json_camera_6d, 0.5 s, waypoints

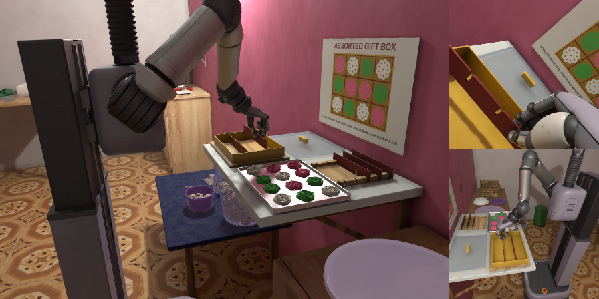R 111 -46 1109, 8 93 35, 95 -18 25, 0, tips 13 34 105, 20 45 105, 5 45 105, -8 35 50. Base. Camera 382, -4 -95 -32
{"arm": {"position": [0.111, -0.046, 1.109], "rotation": [-0.297, -0.312, 0.903, 0.951, -0.178, 0.251], "gripper": 0.000, "thumb": [0.013, 0.034, 0.105], "index": [0.020, 0.045, 0.105], "middle": [0.005, 0.045, 0.105], "ring": [-0.008, 0.035, 0.050]}, "base": [0.000, 0.000, 0.000]}

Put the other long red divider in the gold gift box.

{"arm": {"position": [0.112, -0.041, 1.109], "rotation": [-0.309, -0.295, 0.904, 0.947, -0.184, 0.264], "gripper": 0.000, "thumb": [0.015, 0.041, 0.103], "index": [0.019, 0.042, 0.104], "middle": [0.005, 0.042, 0.104], "ring": [-0.008, 0.035, 0.050]}, "base": [0.000, 0.000, 0.000]}
